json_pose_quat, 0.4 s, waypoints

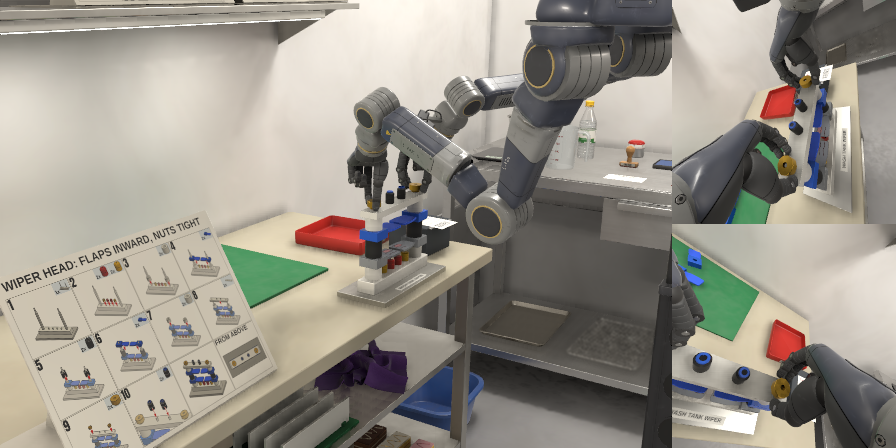R 520 -143 1090, 0 1 -100, 97 -22 0, 32, tips 16 23 124, 24 70 126, 6 71 126, -10 40 64, -21 38 57. L 520 35 1090, 0 0 -100, -63 78 0, 32, tips 15 -23 124, 24 -70 125, 6 -71 126, -10 -40 65, -22 -39 57. Base. Camera -316 1422 1509, 54 -80 -28, -83 -56 0
{"right": {"position": [0.520, -0.143, 1.090], "rotation": [0.004, -0.782, -0.623, -0.002], "gripper": 0.032, "thumb": [0.016, 0.023, 0.124], "index": [0.024, 0.070, 0.126], "middle": [0.006, 0.071, 0.126], "ring": [-0.010, 0.040, 0.064], "little": [-0.021, 0.038, 0.057]}, "left": {"position": [0.520, 0.035, 1.090], "rotation": [0.003, -0.335, 0.942, 0.001], "gripper": 0.032, "thumb": [0.015, -0.023, 0.124], "index": [0.024, -0.070, 0.125], "middle": [0.006, -0.071, 0.126], "ring": [-0.010, -0.040, 0.065], "little": [-0.022, -0.039, 0.057]}, "base": [0.000, 0.000, 0.000]}

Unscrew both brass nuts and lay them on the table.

{"right": {"position": [0.520, -0.143, 1.089], "rotation": [0.002, -0.965, -0.263, 0.001], "thumb": [0.015, 0.023, 0.124], "index": [0.023, 0.069, 0.126], "ring": [-0.010, 0.040, 0.066], "little": [-0.021, 0.039, 0.059]}, "left": {"position": [0.519, 0.035, 1.090], "rotation": [0.002, 0.064, 0.998, 0.000], "middle": [0.006, -0.070, 0.126], "ring": [-0.010, -0.040, 0.066], "little": [-0.022, -0.040, 0.058]}}
